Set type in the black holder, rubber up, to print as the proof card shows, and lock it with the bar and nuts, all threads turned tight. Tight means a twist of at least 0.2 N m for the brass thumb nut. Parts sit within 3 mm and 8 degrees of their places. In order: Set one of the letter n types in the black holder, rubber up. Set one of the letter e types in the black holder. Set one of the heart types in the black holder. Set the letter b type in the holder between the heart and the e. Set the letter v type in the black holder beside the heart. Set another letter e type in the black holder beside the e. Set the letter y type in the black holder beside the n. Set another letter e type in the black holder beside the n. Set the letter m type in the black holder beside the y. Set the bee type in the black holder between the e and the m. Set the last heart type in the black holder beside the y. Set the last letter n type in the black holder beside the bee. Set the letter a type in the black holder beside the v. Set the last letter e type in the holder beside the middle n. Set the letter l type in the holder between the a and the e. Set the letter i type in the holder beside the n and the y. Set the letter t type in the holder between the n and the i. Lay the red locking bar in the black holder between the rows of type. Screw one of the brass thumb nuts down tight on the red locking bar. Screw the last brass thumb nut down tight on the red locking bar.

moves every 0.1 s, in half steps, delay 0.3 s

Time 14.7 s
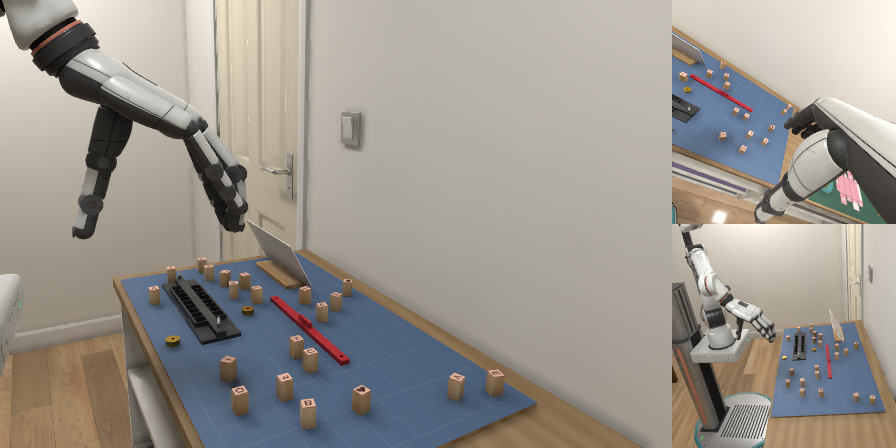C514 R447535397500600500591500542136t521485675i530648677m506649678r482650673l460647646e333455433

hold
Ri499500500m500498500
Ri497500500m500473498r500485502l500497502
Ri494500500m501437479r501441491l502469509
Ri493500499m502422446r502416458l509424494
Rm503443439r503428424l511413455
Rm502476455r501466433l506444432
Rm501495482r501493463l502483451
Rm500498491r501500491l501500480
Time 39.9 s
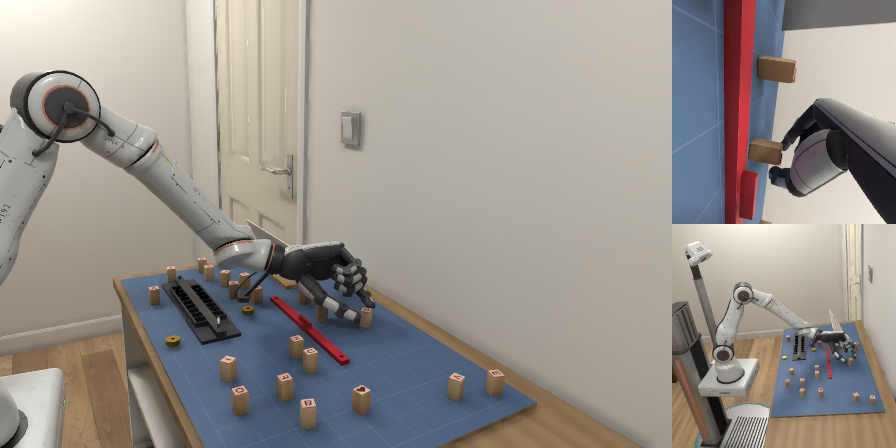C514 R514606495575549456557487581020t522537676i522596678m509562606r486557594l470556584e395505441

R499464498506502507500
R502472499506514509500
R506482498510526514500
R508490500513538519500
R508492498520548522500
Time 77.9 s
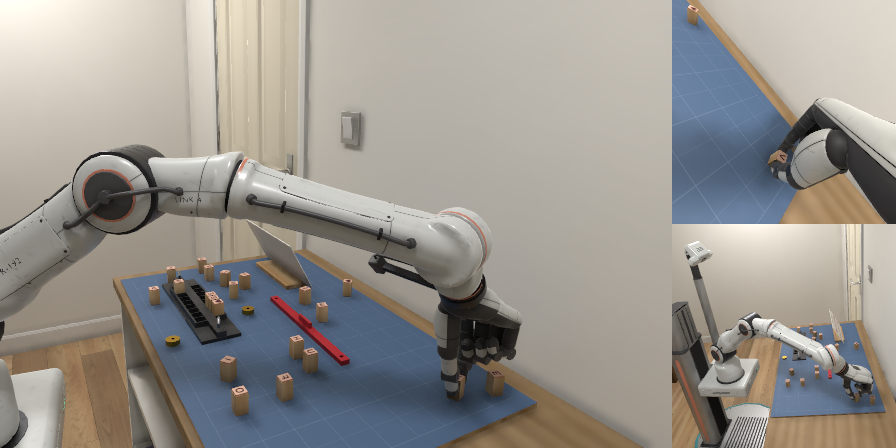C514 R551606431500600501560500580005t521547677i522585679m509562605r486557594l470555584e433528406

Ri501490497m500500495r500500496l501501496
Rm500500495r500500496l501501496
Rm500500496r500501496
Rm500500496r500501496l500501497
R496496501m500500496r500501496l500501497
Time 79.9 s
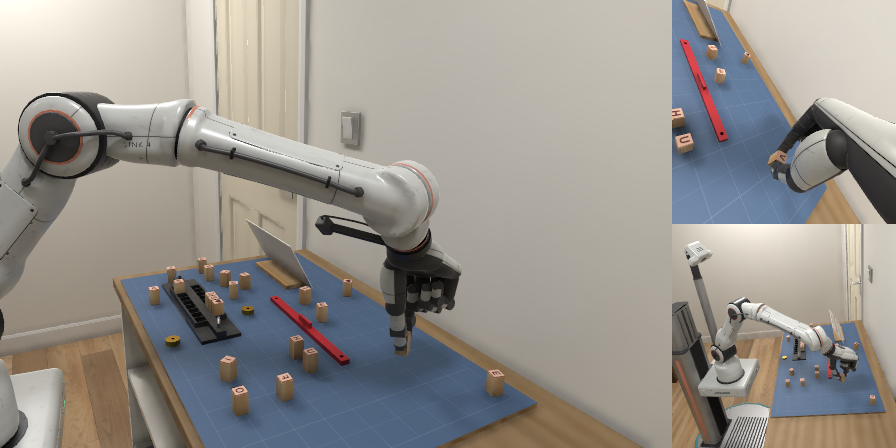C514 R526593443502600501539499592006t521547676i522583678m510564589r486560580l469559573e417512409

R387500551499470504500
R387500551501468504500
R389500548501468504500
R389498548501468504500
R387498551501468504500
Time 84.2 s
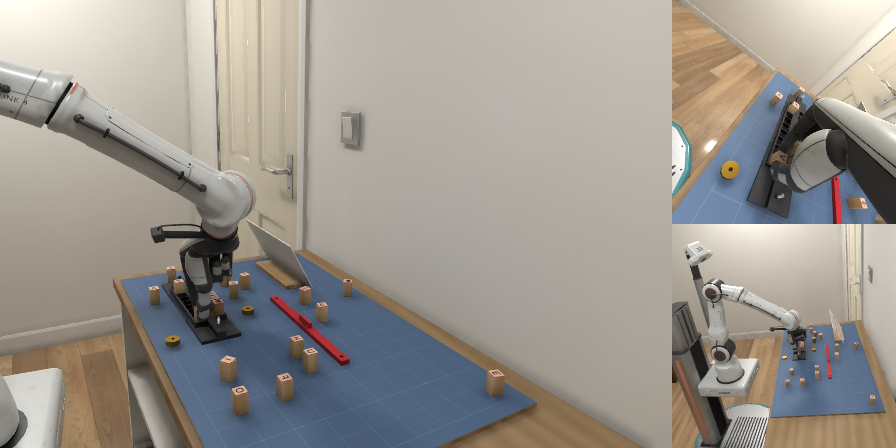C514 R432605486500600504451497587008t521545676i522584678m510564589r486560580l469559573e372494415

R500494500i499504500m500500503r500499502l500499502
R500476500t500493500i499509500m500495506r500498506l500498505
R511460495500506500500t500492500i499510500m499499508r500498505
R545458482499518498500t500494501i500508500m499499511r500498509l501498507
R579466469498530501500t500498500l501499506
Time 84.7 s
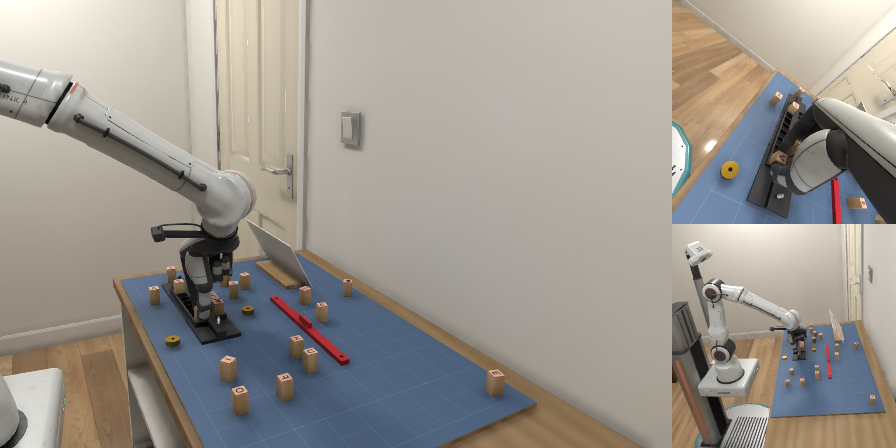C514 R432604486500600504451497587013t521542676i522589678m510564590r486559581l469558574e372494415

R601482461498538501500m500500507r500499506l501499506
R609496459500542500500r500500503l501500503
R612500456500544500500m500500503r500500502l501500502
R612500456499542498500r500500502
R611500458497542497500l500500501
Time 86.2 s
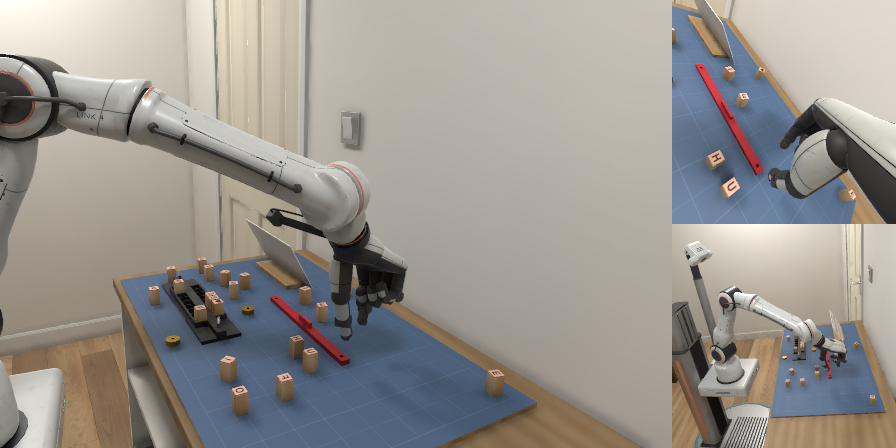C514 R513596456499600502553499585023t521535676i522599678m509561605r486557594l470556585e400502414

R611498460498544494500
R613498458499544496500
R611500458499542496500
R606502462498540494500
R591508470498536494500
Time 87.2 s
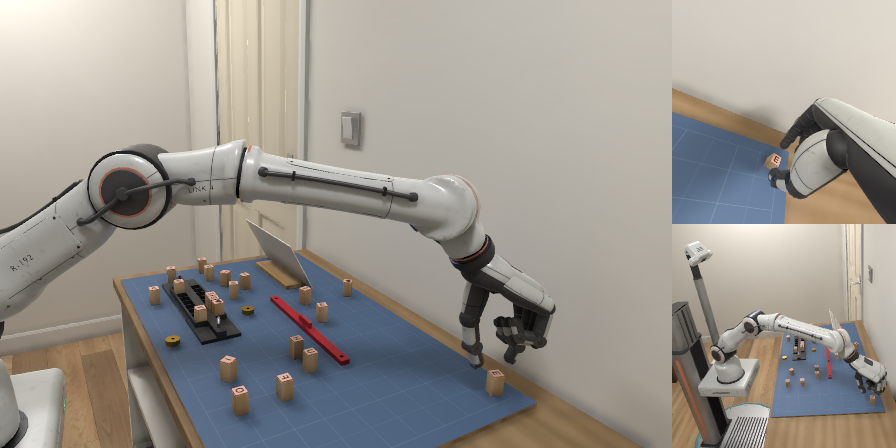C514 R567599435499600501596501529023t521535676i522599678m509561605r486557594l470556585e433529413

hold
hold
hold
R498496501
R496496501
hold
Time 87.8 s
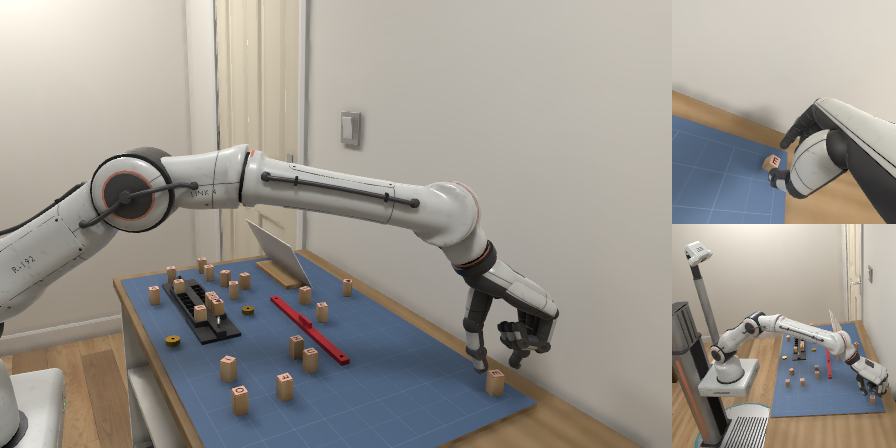C514 R568600435500600501596499528023t521535676i522599678m509561605r486557594l470556585e434530414

hold
R498510501i500498500
R498524501t500506501i500492500
R498532501t500511501i500487500
R498526499t500511500i500487500
R498514499t500512500i500493500
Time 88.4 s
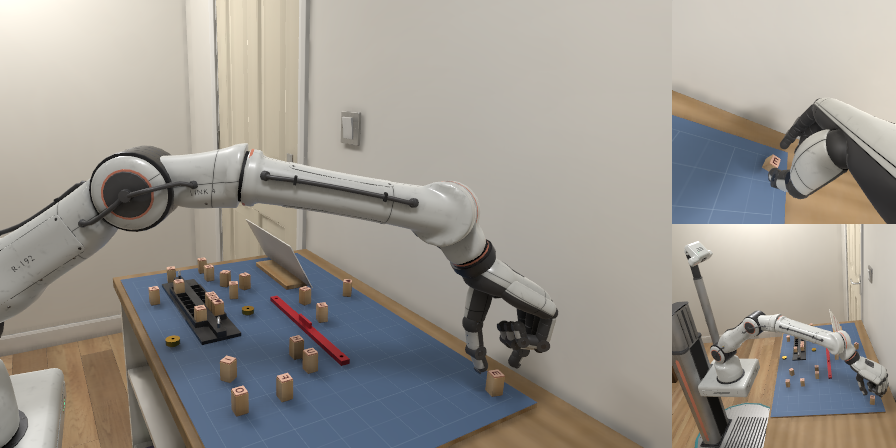C514 R568600435501600501596499528023t521535676i522598678m509561605r486557594l470556585e434529414

Rt500505500i501493500
Rt500501499i500496499
Rt501504498i502491497m500500498r500501498l501500498
Rt501510496i502488495m500500495r500500496l501500496
Rt502513496i502488496r500500496
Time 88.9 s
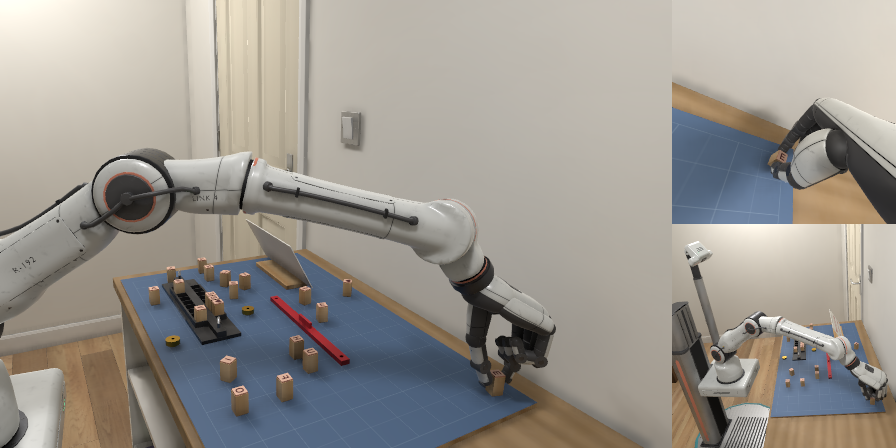C514 R568606435500600501596499528005t521548678i522586679m509562605r486557594l470556585e434530414

R498494501t501514496m500500495r500500496l501501496
R496478501500502500500m500500496r500500496l501501496
R492458502500504500500m500500496r500500496
R474446513500516500500m500500496r500501496l500501497
R453444525500528500500t502513496m500500496r500501496l500501497
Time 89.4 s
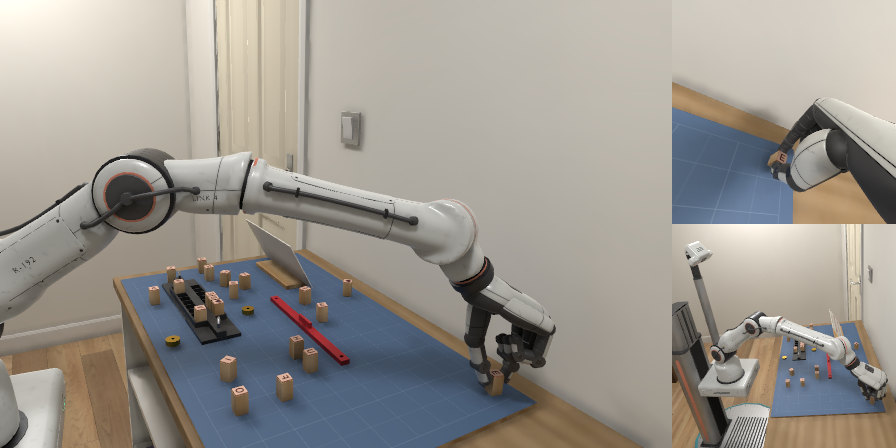C514 R568606435500600501596499528004t521547676i523583678m509562600r486557590l470556581e434530414

R438456533498534499500m500500496r499501496l500501497
R435472534498538501500m500500496r499501496l500501497
R435486534498538501500t502512497i502488496m500500496l500501497
R431490537498540501500
R426494540499542502500m500501497r500502498
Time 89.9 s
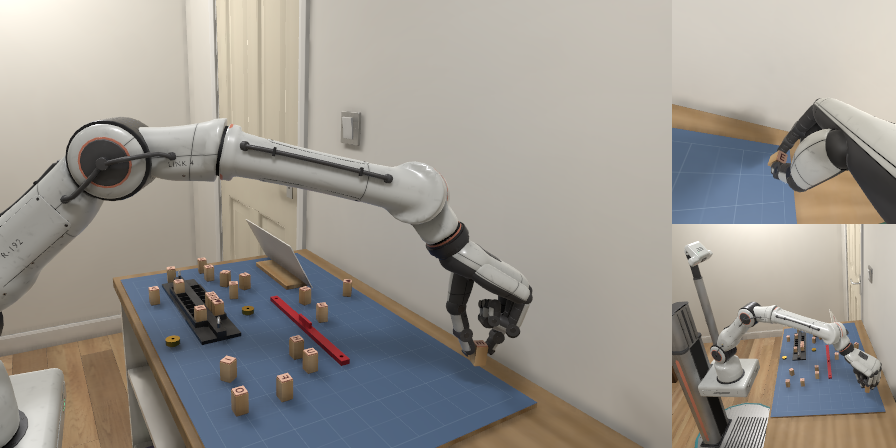C514 R559594440501600501600499510004t521547676i523583678m509562594r486558583l470558575e424518417

R422498541499544502500
R413500546497552503500
R402498551497560503500m500501500r499502499
R395498555499562502500
R389498558499564502500
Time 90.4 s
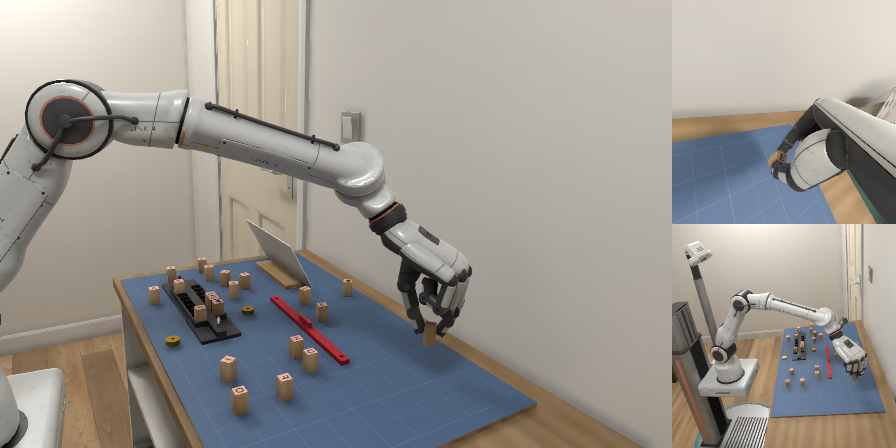C514 R540592450502600502596499470005t521547676i523583678m509563589r486559580l469559572e409508424

R389500558497566505500
R387500559497568505500
R387502559499566504500
R389502556500566506500
R391502556500566506500
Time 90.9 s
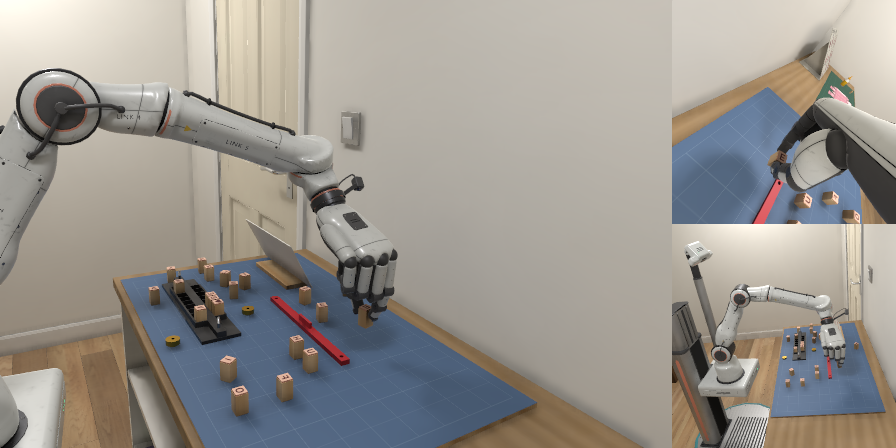C514 R512592465503600501563499422005t521547676i523583678m509564589r485561579l469559572e400505433

R389502558500566506500
R387502559500566506500
R387502557500566506500
R389500556502566506500
R391500556501566504500
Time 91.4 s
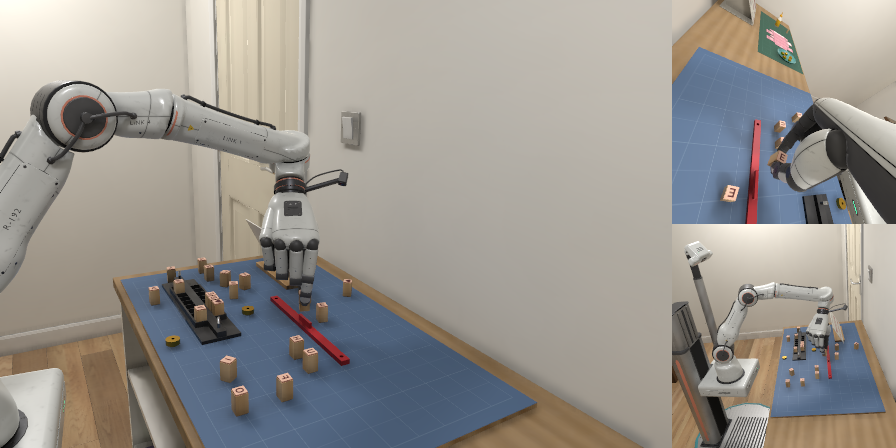C514 R482592481503600500504499400005t521547676i523583678m509564589r485561579l469559572e400509445

R387500557501568504500
R388502555502566506500
R397500550503562505500
R407500546503556505500
R430504533503542505500
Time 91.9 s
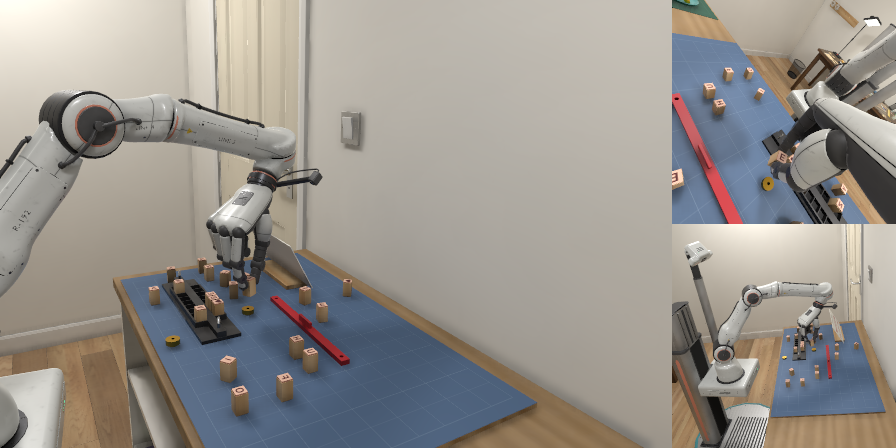C514 R452592497502600498445500417005t521547676i523583678m509564589r485561579l469559572e399512451

R454508521503526503500
R477506508503512503500t503513497
R492500502503504503500
hold
hold
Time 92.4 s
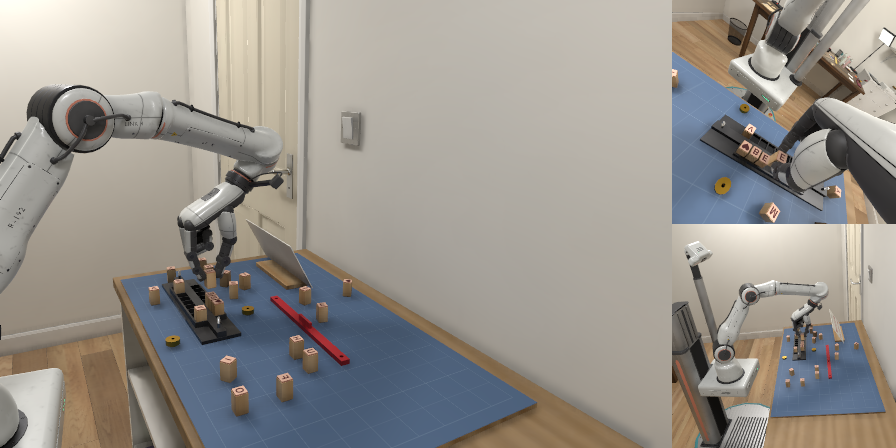C514 R431594508500600498414499448005t521547676i523583678m509564589r485561579l469559572e395510451

hold
hold
R499500496
hold
hold
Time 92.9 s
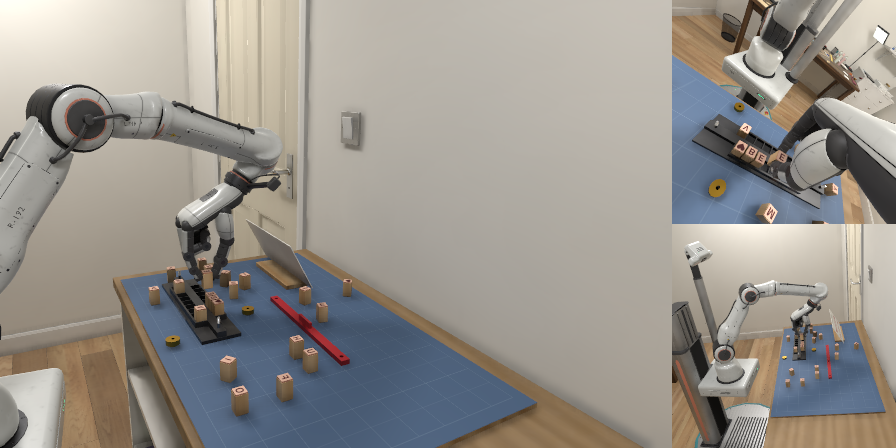C514 R430594509499600499413498450005t523547677i523583678m509564589r485561579l469559572e395510451

R499498496
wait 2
R499510498502498499500
R501522498504494499500
R501528498
R499528498
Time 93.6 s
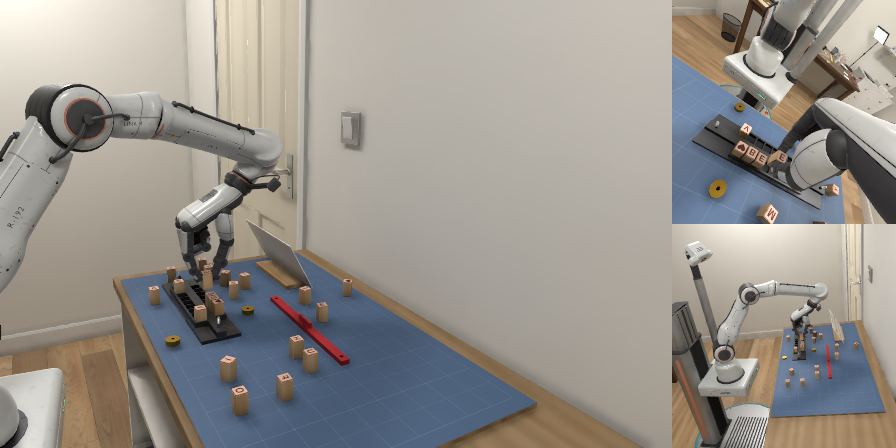C514 R430594509499600500414498450005t523547677i523583678m509564589r485561579l469559572e395510450

R499524496
R499518498
R499514498
R499512498
R499506498
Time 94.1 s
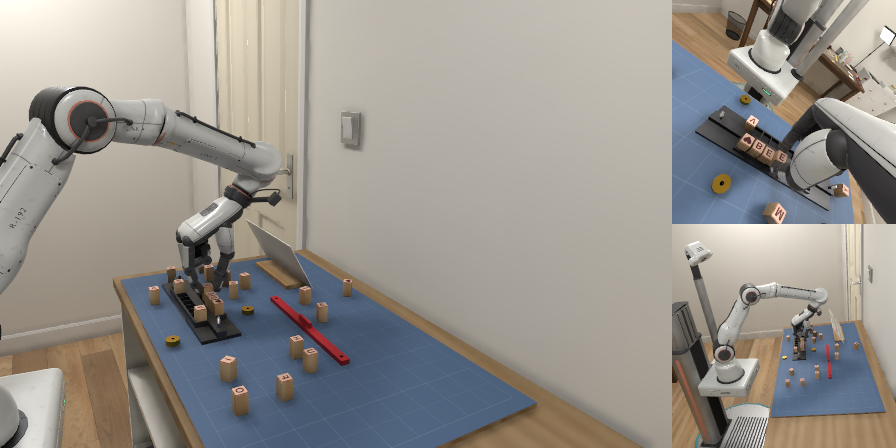C514 R430602509499600501415499448005t523547677i523583678m509564589r485561579l469559572e395511451

hold
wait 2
Rt501506498i501494498l500501500
R499500496t500501500i500499500l500500501
Rt500499500i500501500l500499500
R499498498t500498500i500502500l501499500
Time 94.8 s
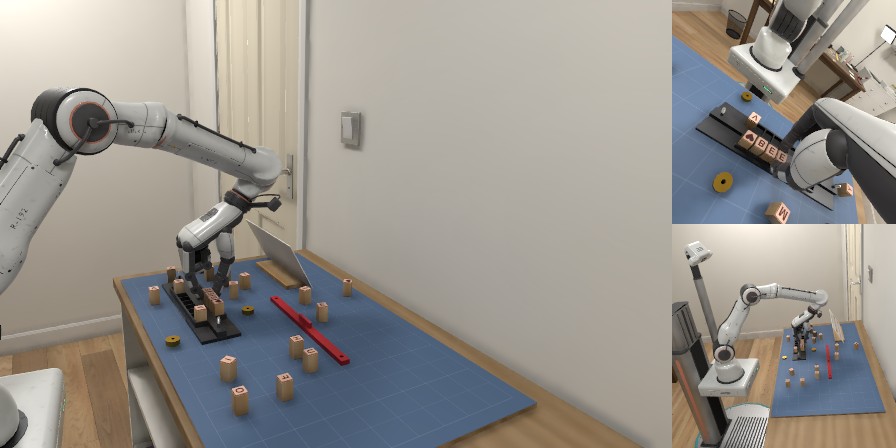C514 R430604509499600501415499448005t523547677i523583678m509564589r485561579l469559572e396511452

Rt500498500l501500500
Rt500498500i499503500
Rt500499500i499501500
R499484498t500495500i499507500m500500503r500499502l500499502
R499466498t500490500i500511500m500498509r501495505l500500504
R499458498t499492500i499510500m500499506r500499507l501498504
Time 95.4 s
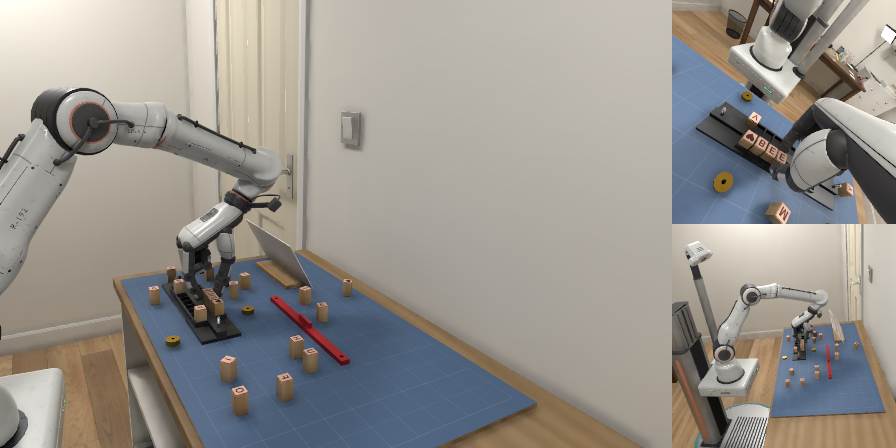C514 R430605509499600501415499448010t522544677i523586678m509564589r485561579l469559572e396511452

R499458496m499498509r500499505l502498508
R498470499m499499507r500502507
Rm499499507l500500504
R499498498m500500503r500500503l500500503
Rm500501503r500499502
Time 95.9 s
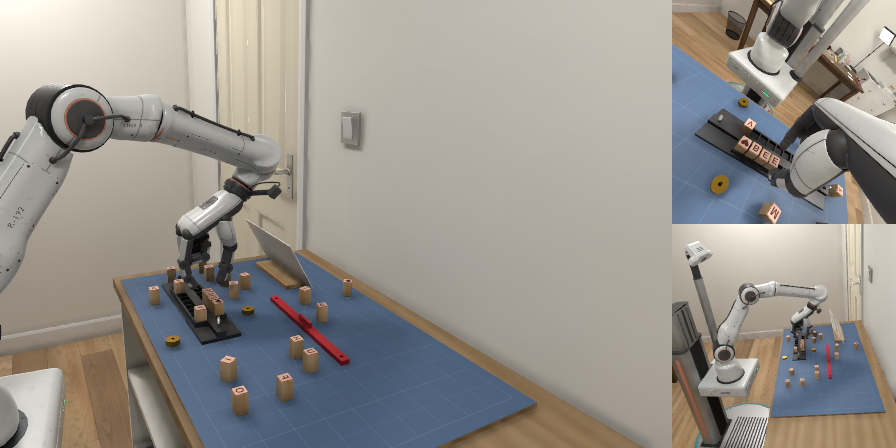C514 R430597509499600501415500448023t521535677i521597678m509563597r486559586l469557578e395510450

Rr500499502
Rr500499502l501499501
Rr500499502l501499501 B499502500
Rm500500501 B493510500
B484523500
B476534500
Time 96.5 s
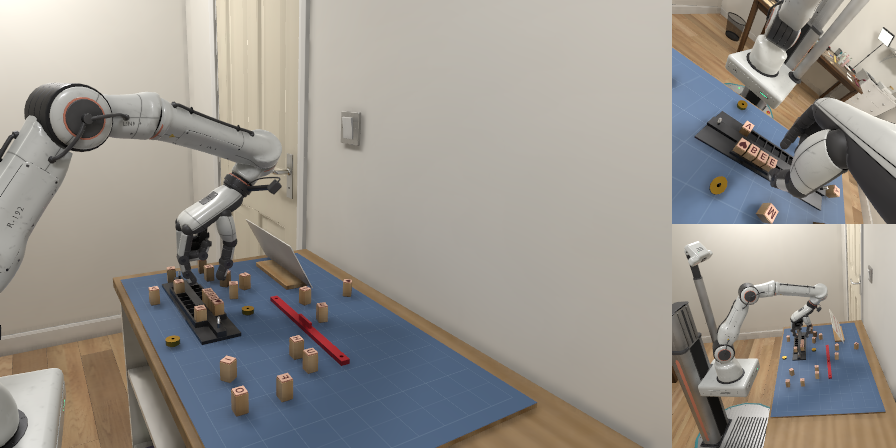C514 R430595509499600501415499448024t521535677i521598678m509562605r486558592l469556584e395510450

B473539501
B474536501
B480528500
B489515500
R503498495502500501500
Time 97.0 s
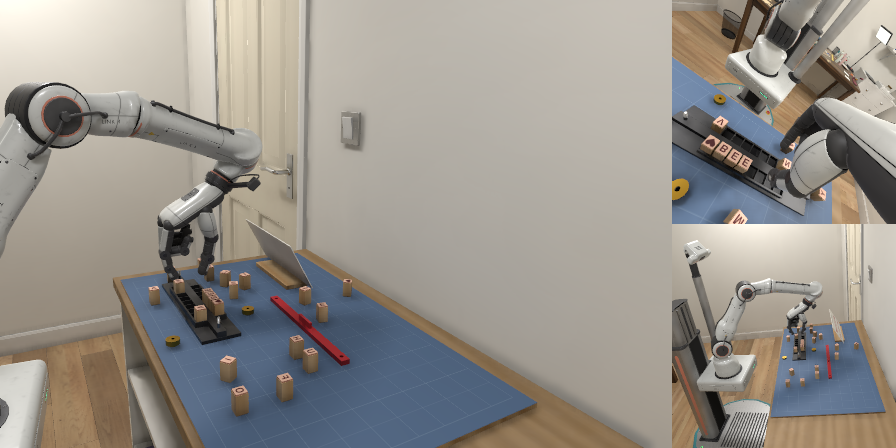C514 R416595517499600501415499448024t521535677i521598678m509562605r486557593l470555585e380510459

hold
hold
hold
hold
hold
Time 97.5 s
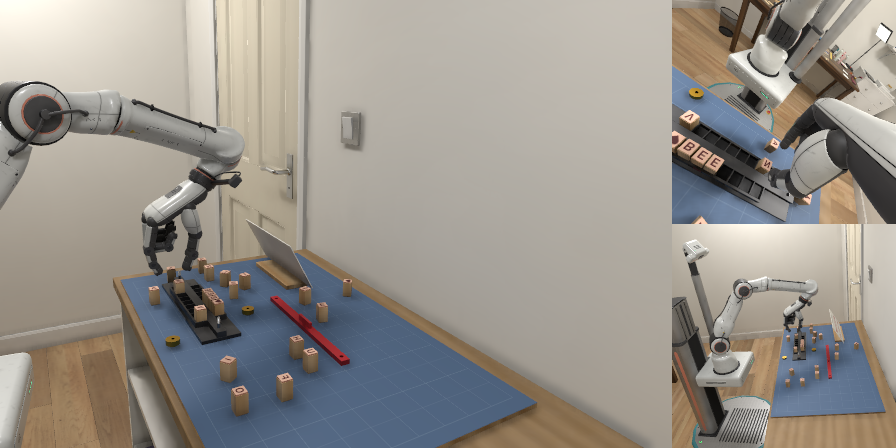C514 R408595521499600502415500447024t521535677i521598678m509562605r486557593l470555585e372509463

hold
R493498512500502500500
R486498533500504500500
R476498558499508498500
R469500577499510498500
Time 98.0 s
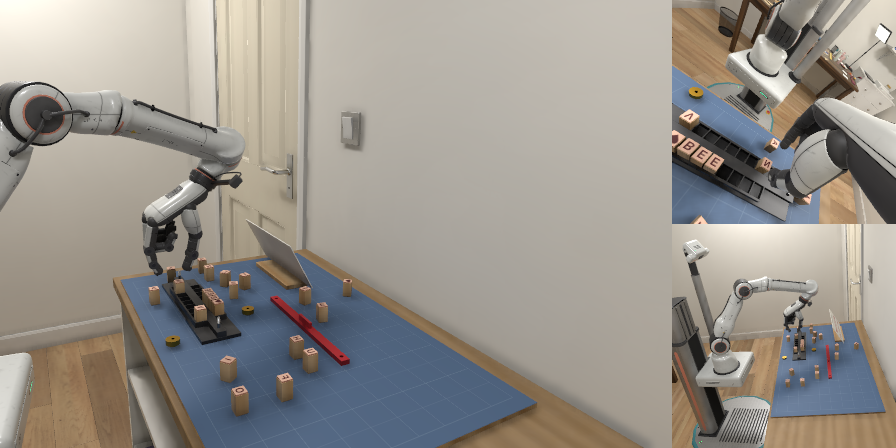C514 R408595522498600502415500447024t521535677i521598678m509562605r486557593l470555585e372510463

R464504582499510498500
R467510577499510498500
R476518556502508499500
R487522530
R496514509504502501500
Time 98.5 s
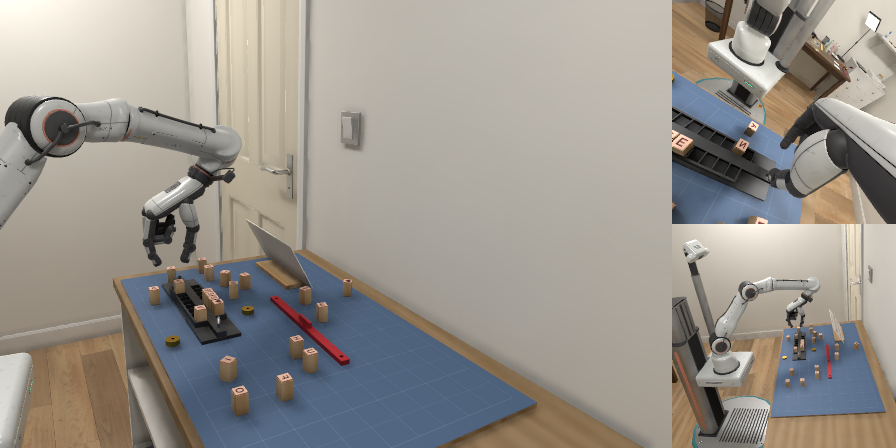C514 R401596539499600500411499454024t521535677i521598678m509562605r486557593l470555585e373517473

hold
hold
hold
hold
hold
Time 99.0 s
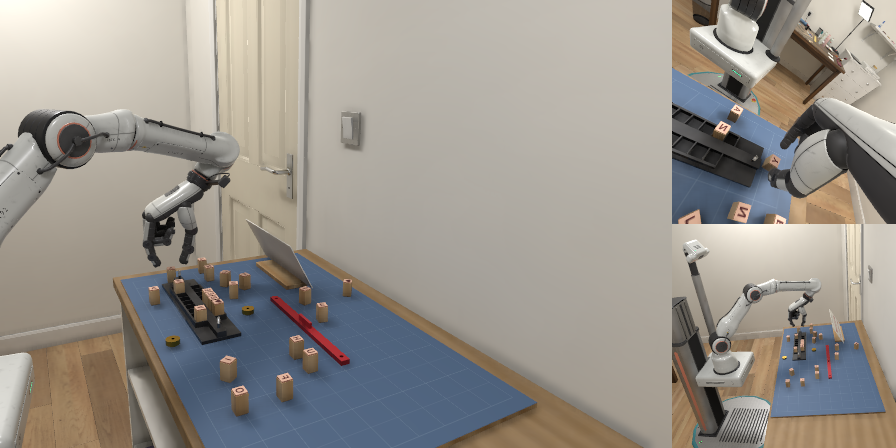C514 R398600547499600500410499457024t521535677i521598678m509562605r486557593l470555585e374521478

hold
R499496498
hold
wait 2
R499512496t500507500i500493500
R499524496t500512500i501488500
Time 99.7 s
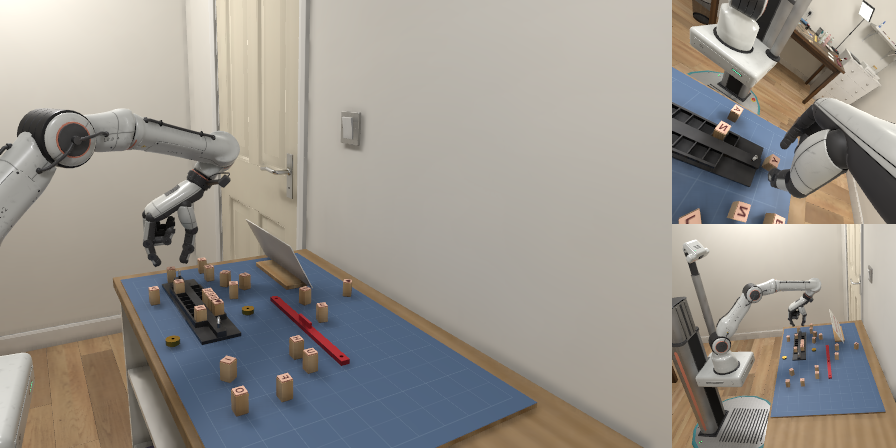C514 R398600547499600500410500457024t521535677i521598678m509562605r486557593l470555585e374521478

R499528498t500513500i501487500
R499526498t500512500i501488500
R499516496t500503499i500495499m500500499
Rt501506497i501492497m500500496r500500497l500501497
Rt502511495i502488495m500499495r500500496l501500496
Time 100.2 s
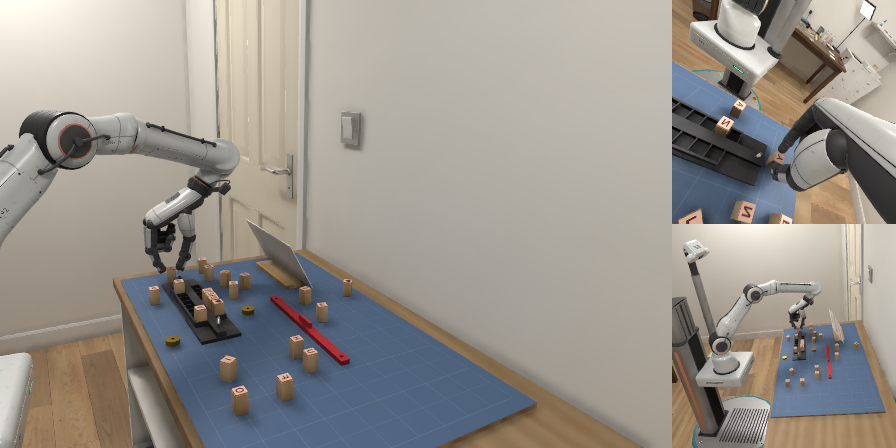C514 R398605547500600500410500457006t521547677i522587679m509562605r486557593l470555585e374522479

Rt502512496m500500495r500500496l501501496
Rt501512497m500500495r500500496l501501496
Rm500500496r500500496l501501496
R499494498m500500496r500501496
R499478498499498498500m500500496r500501496l500501497
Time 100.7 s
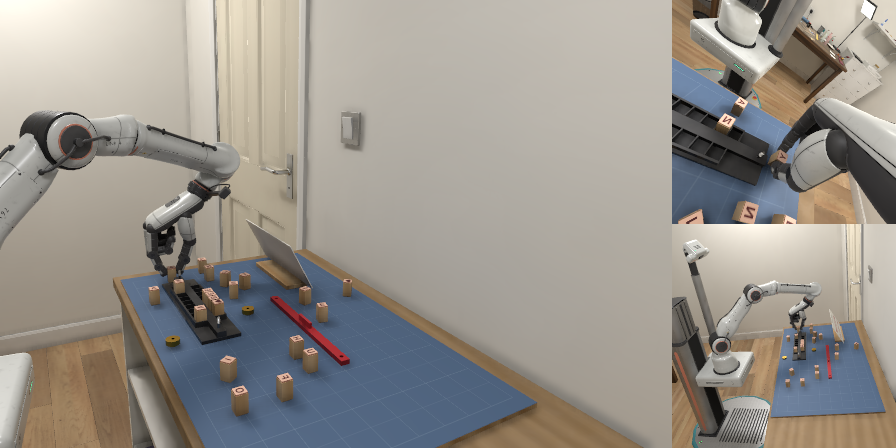C514 R398606547499600500410500457004t521547676i523583678m509562600r486557589l470556581e374522479

R500458494499494498500m500500496r500501496l500501497
R502444475500478500500m500500496r499501496l500501497
R504444453501458502500m500500496r499501497l500501497
R509458440501440502500
R514476434498428501500m500501497r500502498l500501498
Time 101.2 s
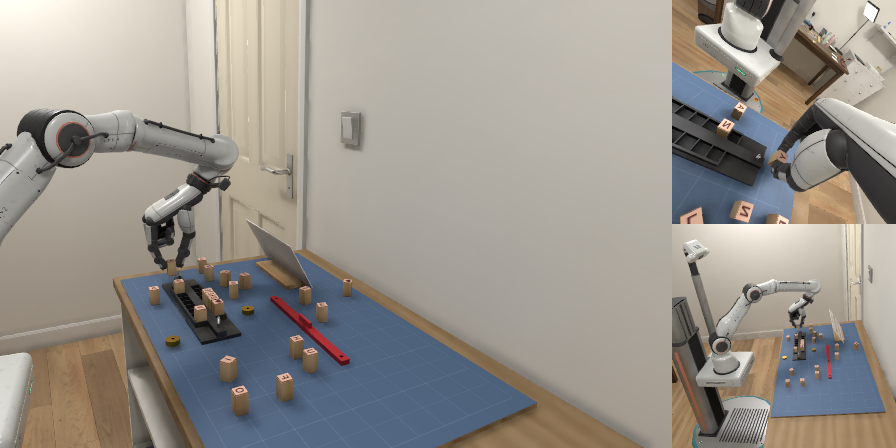C514 R398600546500600500412500453004t521548676i523584678m509562594r486558583l470558575e374521478

R523488432496414499500
R533496435494404500500
R548500448494400500500
R559500466495402497500
R563498481495410497500
